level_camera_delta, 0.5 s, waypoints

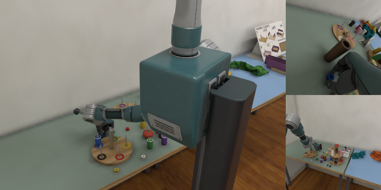R -213 870 1116, 0 100 0, 41 0 91, 8, tips 15 29 124, 15 61 126, 6 43 74, -10 40 65, -21 39 59. Base. Camera 885, 0 50 87, 100 1 0

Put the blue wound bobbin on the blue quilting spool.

R499472490500492500492t500506499i501495499m500500495r500500495l501501496 B500500500
